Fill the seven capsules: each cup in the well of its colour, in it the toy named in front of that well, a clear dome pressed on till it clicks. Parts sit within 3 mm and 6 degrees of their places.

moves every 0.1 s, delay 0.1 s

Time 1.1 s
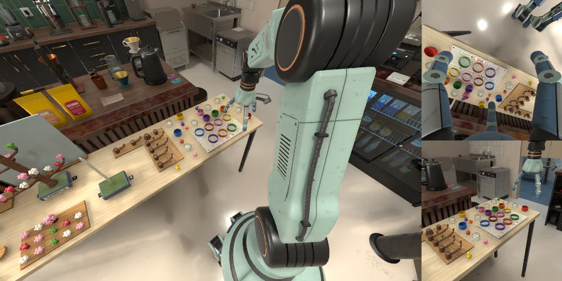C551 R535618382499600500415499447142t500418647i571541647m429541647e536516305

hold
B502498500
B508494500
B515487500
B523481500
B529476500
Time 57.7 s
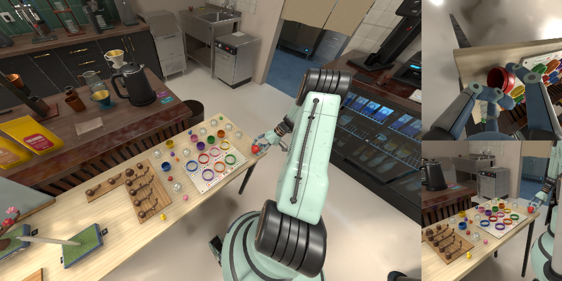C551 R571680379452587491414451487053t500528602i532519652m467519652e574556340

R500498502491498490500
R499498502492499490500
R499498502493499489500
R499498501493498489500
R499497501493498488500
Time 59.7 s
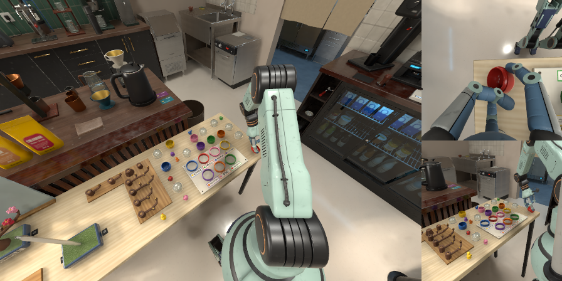C551 R570675380537585463407535488053t500528602i532519652m467519652e542556346

R496499500503497487500
R496499500503497488500
R497499499503497488500
R497499499504496488500
R496499499505496489500
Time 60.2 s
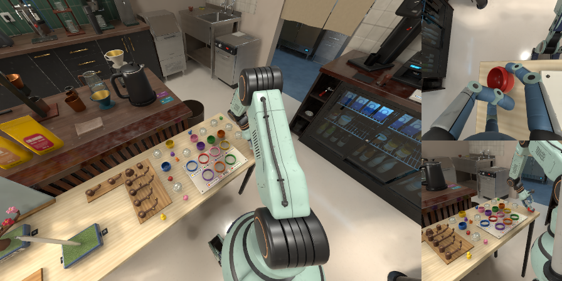C551 R569675380558576470419556485053t500528602i532519652m467519652e534558346

R496500499505496489500
R497500499505495489500
R497500498506495489500
R497500498507494489500
R497500498507493490500
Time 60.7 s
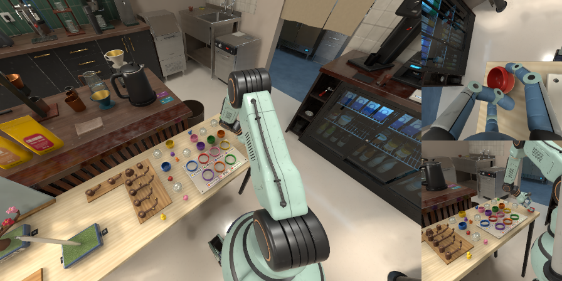C551 R567674379575564483434574486053t500528602i532519652m467519652e526559346

R497500498507493491500
R498500498507493492500
R498501497508493493500
R498501497509493493500
R498500497508492494500
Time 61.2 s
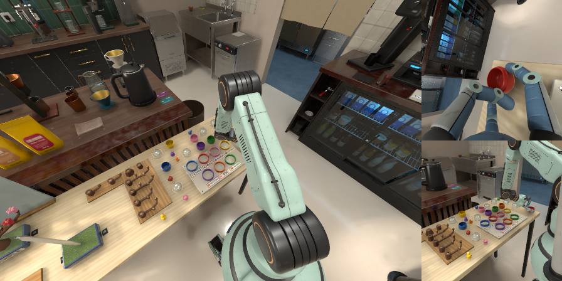C551 R567674379585552502448585489053t500528602i532519652m467519652e520561345

R498501497507493496500
R499503498
R500506500502499499500
R501507500
R500507500
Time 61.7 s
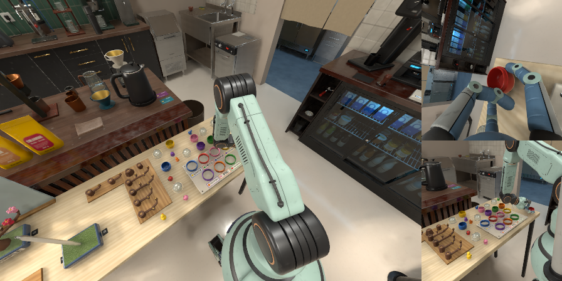C551 R566675378587547514454588493053t500528602i532519652m467519652e516563345

R500505500
R500503500
hold
hold
hold
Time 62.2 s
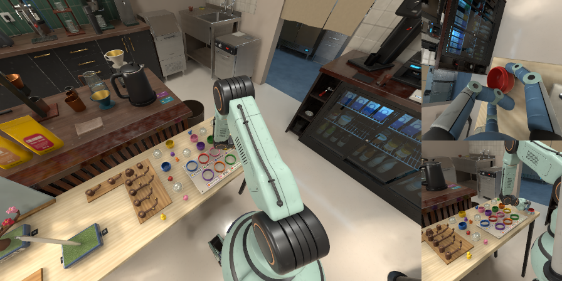C551 R566677378587547513454588493053t500528602i532519652m467519652e516565346

Ri507504500m493504500
Rm492504500
Ri508504501m492504501
Ri503502499m497502499
Rt500500501i503502499m497502499
Ri503502499m497502499
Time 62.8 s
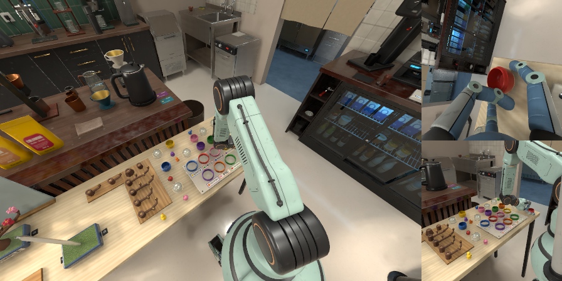C551 R566677378587547513454588493064t500528602i539523653m460523653e516565346

Ri503501499m497501499
Ri503501499m497501499
Ri503501499m497501499
Rt500500499i503502499m497502499
Ri503502499m497502499
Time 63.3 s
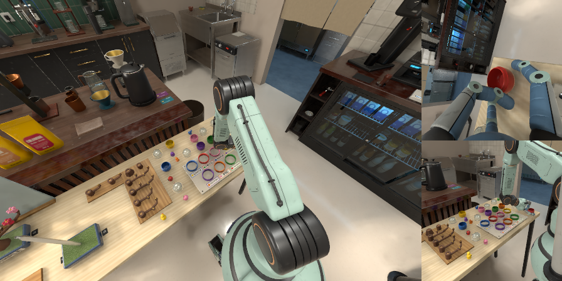C551 R566677378587547513454588493069t500528603i543525651m456525651e516565346

Ri503502498m497502498
hold
R499499500i503502498m497502498
R497497500
R492494499i502501498m498501498
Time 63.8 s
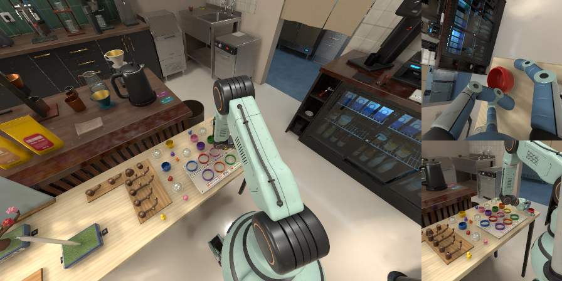C551 R566677378587547513454588493075t500528602i547527649m452527649e516565346

R486491498
R480488496i499500499m501500499
R478487496m502499499
R486491498t500500501i499499500
R495497499
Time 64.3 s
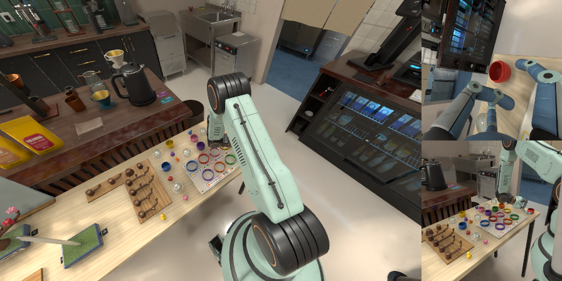C551 R558672377587547514454588493076t500528602i548528647m452528647e511560342

R500500500
Rt500500499
R500499500500500501500t500490515i485491500m515491500
R500496500499500504500t500458538i493496500m507496500
R501492500499501507500t500432541
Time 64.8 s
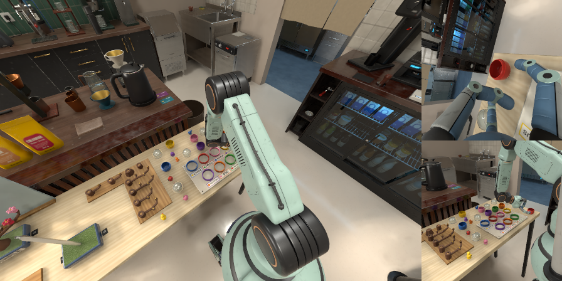C551 R557671377587547513453588493070t500527605i545526647m456526647e511559341

R502491500498502511500t500444527
R503492501497503515500t500464508
R505493501498503517500t500486501
R506494501498503517500t500492500
R506495501498503517500
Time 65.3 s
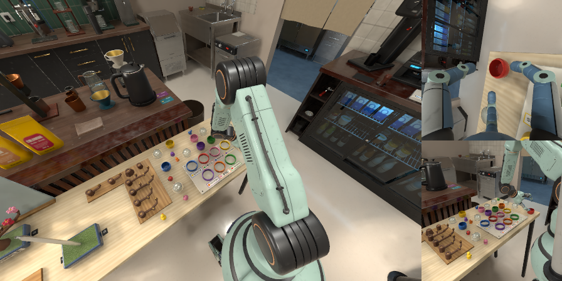C551 R558667377573568508432573493074t500457646i540523647m460523647e521544336

R507497501498503517500
R508497501498503517500
R508498501499503517500
R508499501499503517500
R508499500499503517500
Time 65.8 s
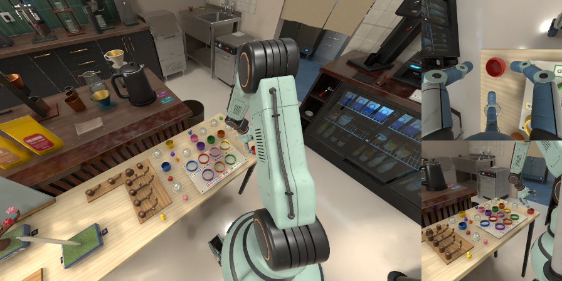C551 R560666377551586503414551495076t500454646i540523647m460523647e530537332

R508499501499503517500
R508499501499502516500
R508500501499502517500
R508500500499503517500
R508500501500503517500
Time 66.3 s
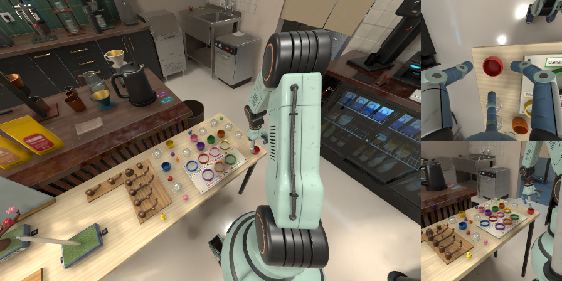C551 R564666378521598500402521499076t500454646i540523647m460523647e542533329

R507501501500503516500
R504501500500501510500
R501500500
hold
hold
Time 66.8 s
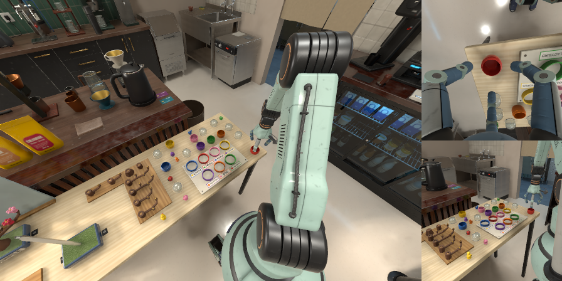C551 R566667378500600500400500502076t500454646i540523647m460523647e550534329

R500508501t500505500i495498500m504497500
R499516501
R499521501t500505500i495497500m504497500
R499522501t500505500i495497500m504498500
R500519501t500505500i495497500m505498500
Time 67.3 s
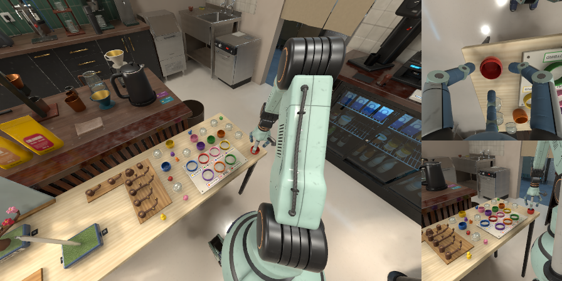C551 R566672378500600500400500502067t500458646i536521647m464521647e551538332

R500513500t500505500i495497500m505498500
R500508500t500505500i495497500m504498500
R500506500t500505500i495497500m504497500
Rt500505500i495497500m504497500
Rt500505500i495497500m504497500
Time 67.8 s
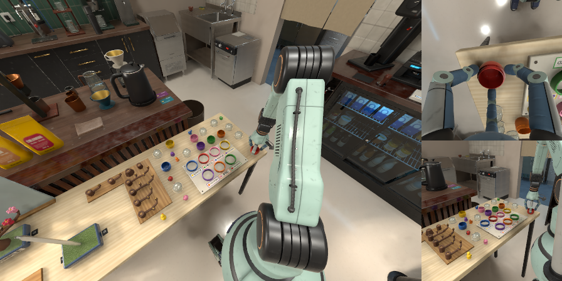C551 R566679379500600500400500502052t500466646i529517647m470518647e552542336

Rt500502499i496498498m503498499
Rt500506498i491495496m509495497
Rt500510497i486492494m514492495
Rt500511497i486492495m515492495
Ri487492495m514493495
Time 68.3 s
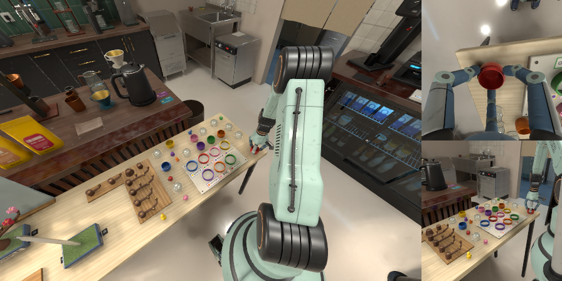C551 R566679379500600500400500502048t500468646i526516646m471516646e552542336

hold
R500499500
R500492500
R499484500
R495476499
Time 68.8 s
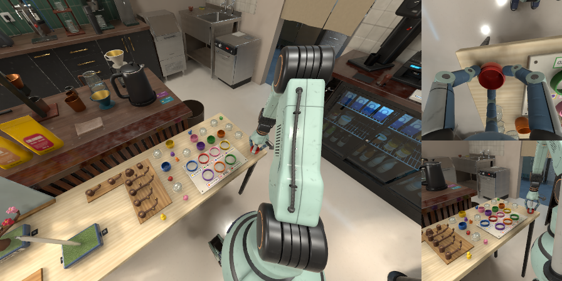C551 R566678379500600500400500502047t500468646i526515646m472516646e551541335

R490471498500499500500
R479469495
R468471494500499500500
R459478492500498500500
R454486492
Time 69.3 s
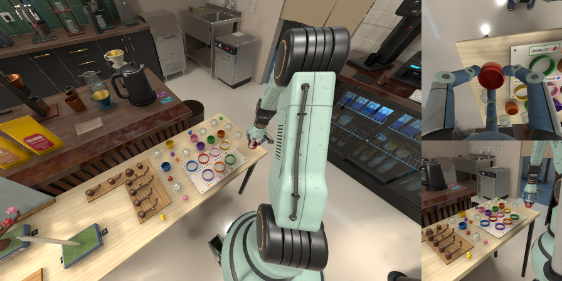C551 R557663377500600500400500501047t500468646i526515646m472516646e545531326

R451493491500499501500
R451497491500498501500
R451499491
R451500491499499501500
R450500490499499501500t500511496i488491495
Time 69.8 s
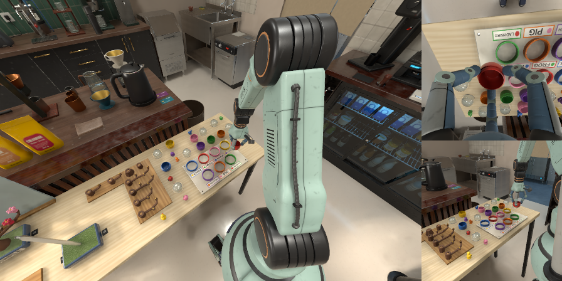C551 R531659372501600501400501498047t500468646i526515646m472516646e532526321

R450500491500498500500
R450501491
R451502491500498501500
R454502491
R459503492500499501500
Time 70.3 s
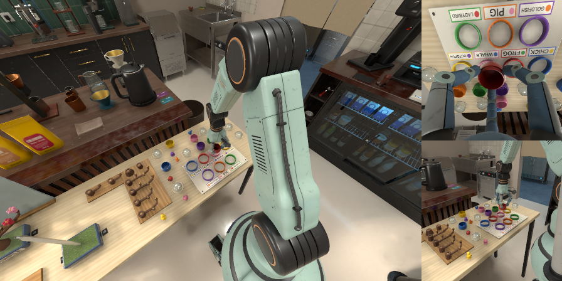C551 R504659367501600500400501495046t500469646i526515646m472516646e520527318

R467506494
R477508496500499501500
R488506498
R496502499
hold
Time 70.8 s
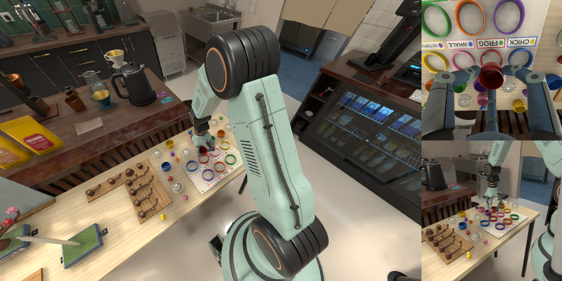C551 R488662364500600500400500493046t500469646i527515646m472516646e512530318

hold
R502508499501500498500
R502517498502500497500i488493496m512492496
R501522498502500496500
R501523499502500496500
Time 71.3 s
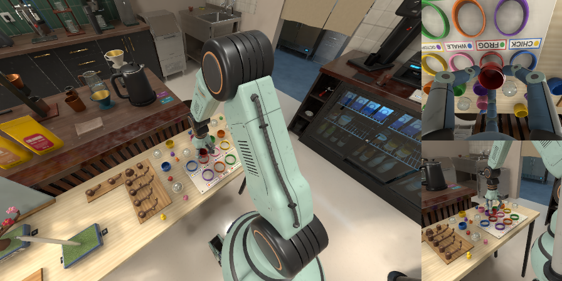C551 R489667364503600502400503494046t500469646i526515646m472516646e510532319

R500520500
R500515500501500499500
R501509500
R500506500
R500503500
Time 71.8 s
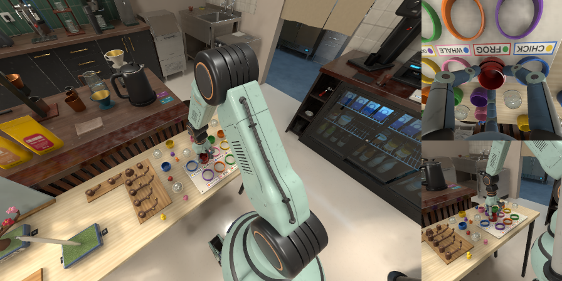C551 R489676364507600504400507494046t500469646i526515646m472516646e506538324

hold
hold
Rt500505498i494496498m507496498
R500499500t500501500i499500500m501500500
R500498500t500498500i502501500m498501500
R500496500t500496500i503502500m496502500
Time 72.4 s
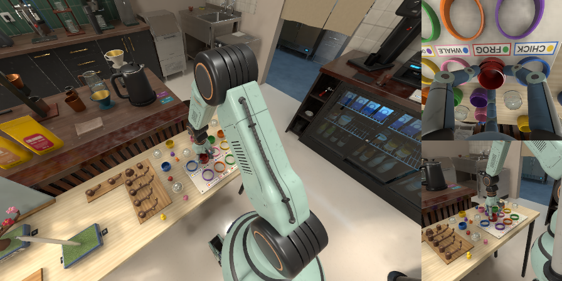C551 R489676364506600504400507494049t500467646i527516647m471516647e506538324

R500491500t500489500i510506500m491505500
R500486501500501500500t500487500i512507500m489506500
R499482505499507501500t500491500i510505500m492505500
R498482510499513501500i505502500m496503500
R496486517499516502500m499501500
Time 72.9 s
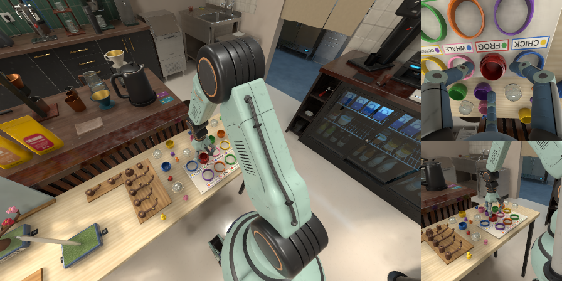C551 R489669365506600503400506501074t500454646i539523647m461522647e508535322

R495492521499516502500
R494497524500516502500
R494499525500517502500
R494500524500517502500
R495500523500516502500
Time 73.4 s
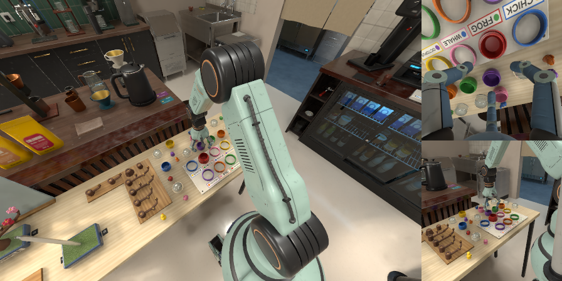C551 R486666377503600500405503531075t500454646i540523647m460523647e509537325

R495502523500516502500
R495503521500514502500
R497503512501509501500
R499501504
hold
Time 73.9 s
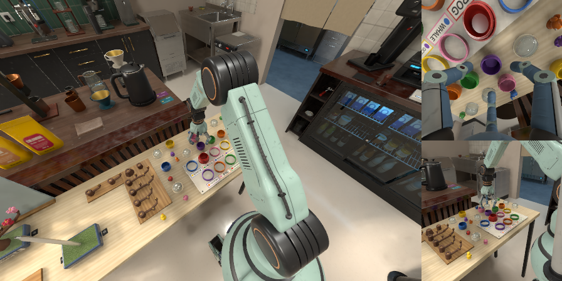C551 R483667386500600500415500552075t500454646i540523647m460523647e509543330

hold
R500508500t500505500i496498500m504498500
R501516500
R501521500t500505500i496498500m504498500
R500522500t500505500i496498500m504498500
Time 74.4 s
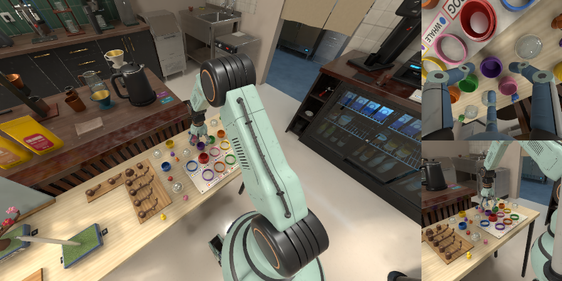C551 R484672386500600500415500552067t500459646i536521647m463521647e508546332

R500519500t500504500i496498500m504498500
R500513500t500505500i496498500m504498500
R500508500t500504500i496497500m504497500
R500505500t500504500i496497500m504497500
R500503500t500504500i495497500m504497500
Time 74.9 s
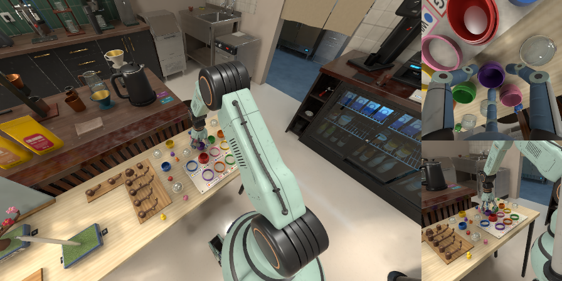C551 R484679386500600500415500552056t500465646i532518647m468518647e507550334

Rt500504500i495498500m504498500
Rt500504500i495498500m505498500
Rt500501500i497499499m503499499
Rt500505498i492495497m508495497
Rt500509497i487492495m513492495
R500499500t500511497i486492495m514492495
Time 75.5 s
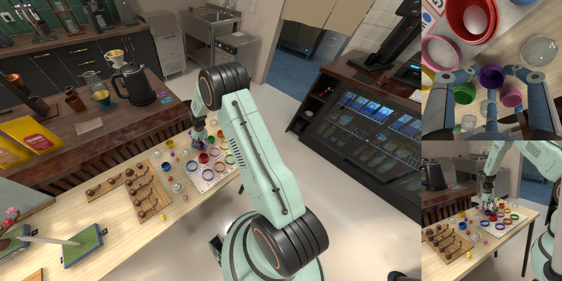C551 R484679387500600501415500552048t500468647i528516647m471516647e507551335

R500492499
R500484498
R501475495
R503469489
R506469477
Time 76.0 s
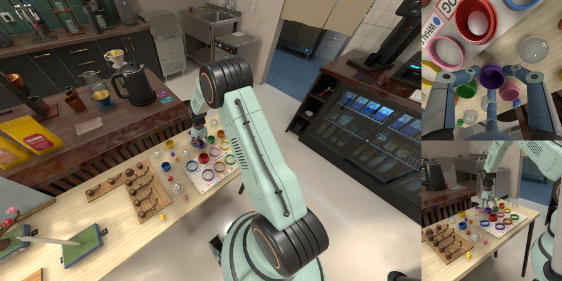C551 R484671385500600501415500552046t500469646i527515646m472516646e509543330

R509473465499500500500
R511481456
R511490452
R511496450
R512499451
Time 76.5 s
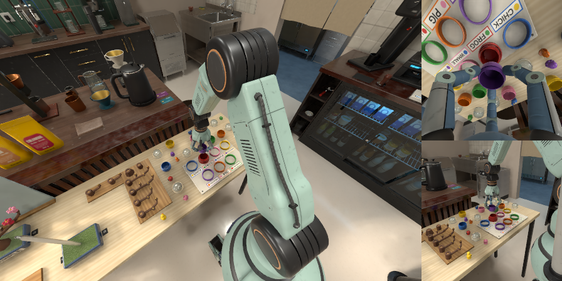C551 R489661363500600501415500552046t500469646i527515646m472516646e513527315

R512501454
R510502457t500510496m512491495
R508504465
R506505475
R503504487
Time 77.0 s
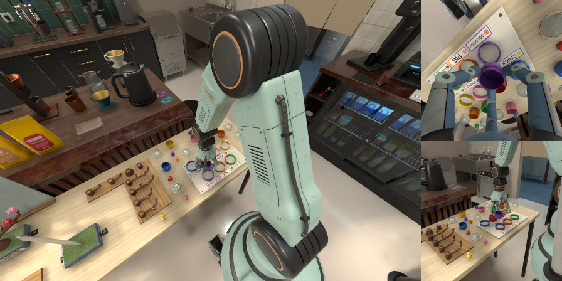C551 R494661342500600501415500552046t500469646i526515646m472515646e515522308

R501501495
hold
hold
R501509500
R501518499
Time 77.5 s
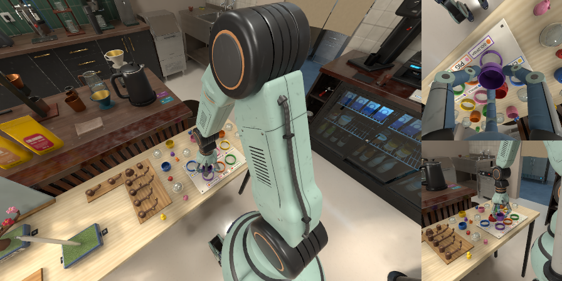C551 R495663339500600500415500552046t500469646i526515646m472515646e514521307

R500523499
R500523500
R500520500
R500515500
R500510499i489492496m513493496
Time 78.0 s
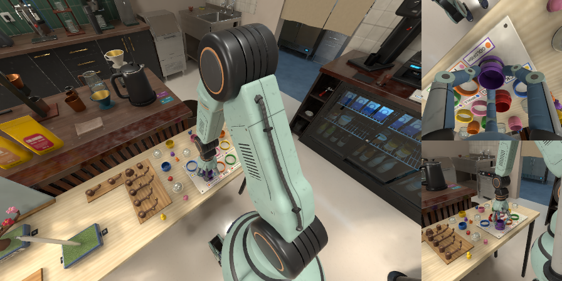C551 R495675338500600500415500552046t500469646i526515646m472515646e509529316

R500506500
hold
hold
hold
Rt500505499i494496498m506496498
R500499500t500499500i499500500m501500500
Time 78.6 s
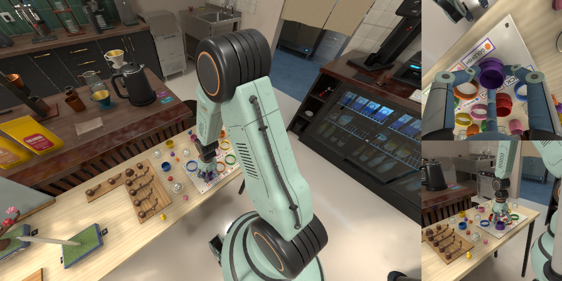C551 R495676338500600500415500552046t500469646i527514646m472515646e508531317

R500498500t500498500i502501500m498501500
R500496500t500496500i503502500m496502500
R500491500t500490500i510506500m491505500
R499486500t500487500i512508500m489507500
R492481502t500491500i509506500m492505500
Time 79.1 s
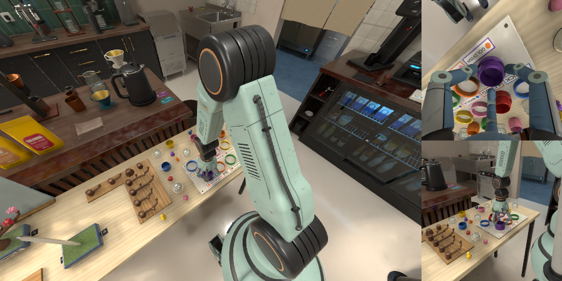C551 R495673338500600500415500552061t500461646i533518647m466519646e509529315

R482479503
R469483506
R460489509
R454494510
R452497510
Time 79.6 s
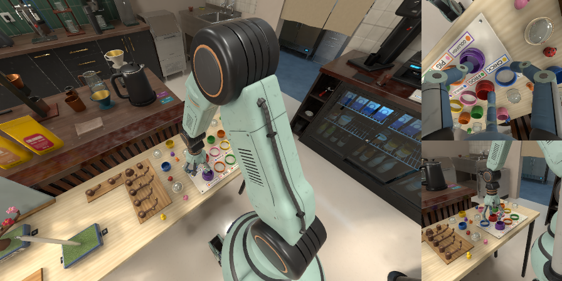C551 R480665342501600500415500552075t500455646i540523647m460522646e508526309

R452499510
R452500511
R452500511
R452501510
R456502509
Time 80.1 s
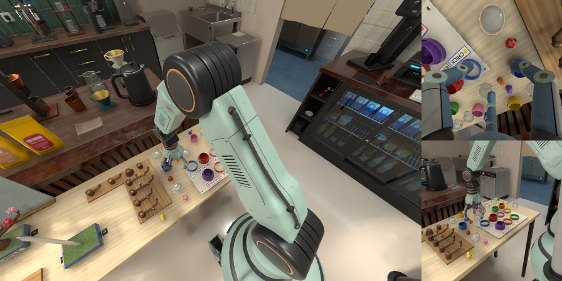C551 R454664347501600500415501552075t500455646i540523647m460522646e496533311

R461503508
R469505507
R476506505
R487504503
hold
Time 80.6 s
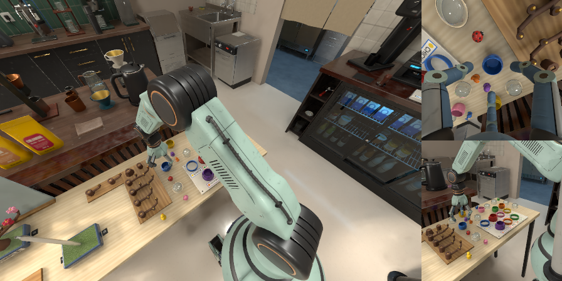C551 R437666351501600500415501552075t500455646i540523647m460522646e486543313

hold
hold
R501508500t500505500i496498500m504498500
R501516499
R501521499t500505500i496498500m504498500
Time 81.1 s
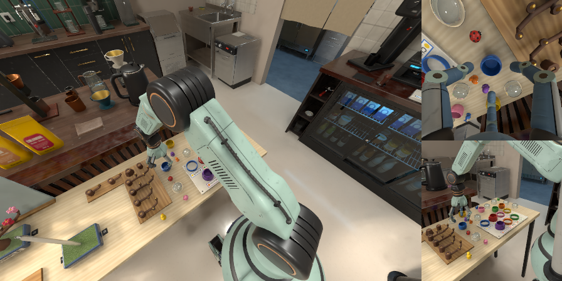C551 R437669351500600500415500552071t500457646i538522647m462522646e485544313

R501522500t500505500i496498500m504498500
R501519500t500504500i496498500m504498500
R500514500t500504500i496498500m504498500
R500508500t500504500i496497500m504498500
R500505500t500504500i496497500m504498500
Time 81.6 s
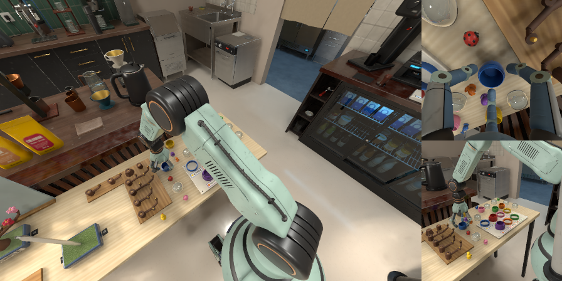C551 R437678351500600500415500552059t500463646i533519647m467519647e482550316

R500503500t500504500i496497500m504498500
Rt500504500i495498500m504498500
Rt500504500i495498500m504498500
Rt500502499i497498499m503498499
Rt500505498i492495497m508495497
Rt500510497i487492495m513492495
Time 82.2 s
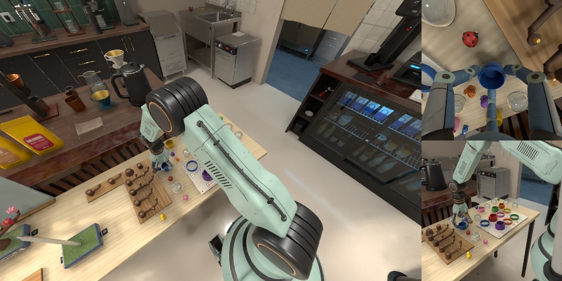C551 R437679351500600500415500552049t500468646i528516647m471517646e482551316

R500499500t500511497i486492495m514492495
R500492500
R501484500i487493495
R504475500
R509470500
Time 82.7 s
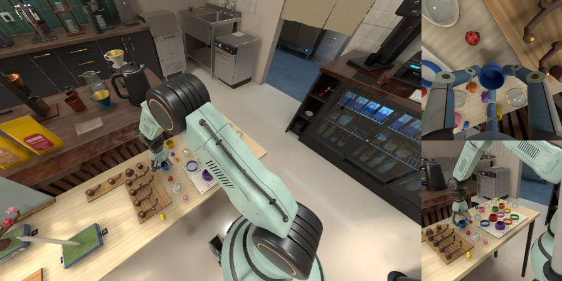C551 R437675351500600500415500552047t500469646i527515646m472516646e483549315

R521469501
R534472502
R544482502
R548492502
R546498502
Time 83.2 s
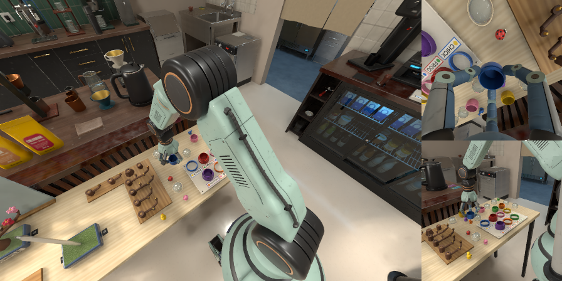C551 R453661351500600500415500552047t500469646i527515646m472516646e494535312

R542500502
R535503501
R526504501
R514503500
Rm512491496
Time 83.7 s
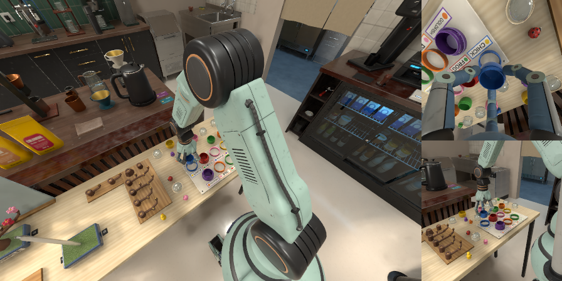C551 R472662352500600500415500552047t500469646i527515646m472516646e504529312

R500500500
hold
R500501500
R500509500
R500517500
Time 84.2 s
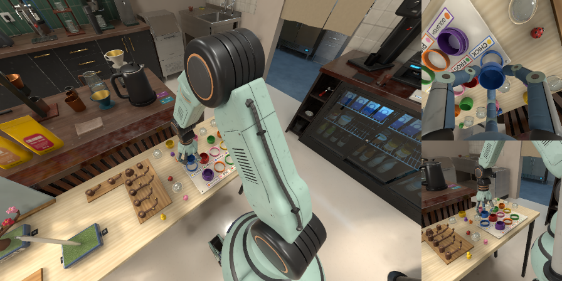C551 R473663352500600500415500552046t500469646i527515646m472515646e504529313

R500523500
R500524500
R500520499
R500515499
R500510500
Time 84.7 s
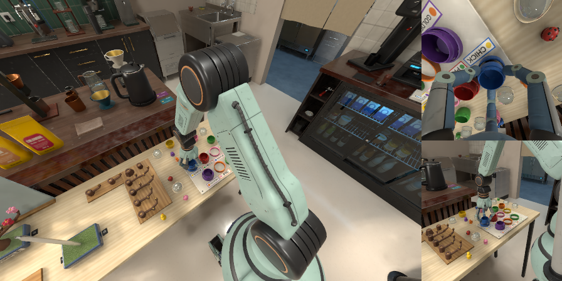C551 R473674352500600500415500552046t500469646i527515646m472515646e500536318

R500506500
R500503500
hold
hold
R500500500t500505498i494496498m507497498
R500499500t500500499i499500500m501500500
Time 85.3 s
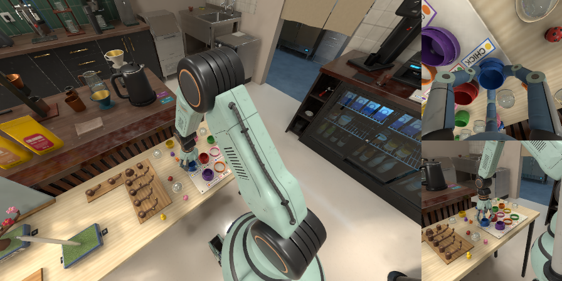C551 R473677352500600500415500552047t500469646i527515646m472515646e499538319

R500498500t500498500i502501500m498501500
R500496500t500496500i503502500m496502500
R500491500t500490501i509506500m491505500
R499485501t500487500i511507500m489507500
R493480507t500490500m492505500
